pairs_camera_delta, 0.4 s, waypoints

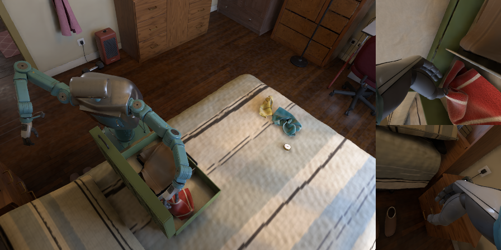R -978 93 1507, -6 55 83, -16 82 -55, 42, tips 15 18 124, 21 75 126, 4 75 125. L -85 431 1314, 16 77 61, 84 -44 33, 32, tips 15 -23 124, 21 -70 125, 4 -70 125. Base. Camera 1409, 7 -61 -79

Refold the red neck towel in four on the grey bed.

R: position x=+0 y=+0 z=+0 grip=+1 thumb thumb_x=+0 thumb_y=-1 thumb_z=+0 index index_x=+0 index_y=+0 index_z=+0 middle middle_x=+0 middle_y=+0 middle_z=+0 | L: position x=+8 y=-35 z=-27 rotation rx=+0.1 ry=+0.0 rz=+0.0 grip=-1 thumb thumb_x=+0 thumb_y=+1 thumb_z=+1 index index_x=+0 index_y=-1 index_z=+1 middle middle_x=+0 middle_y=+0 middle_z=+0 | base forward=+0 left=+0 turn_left=+0.0
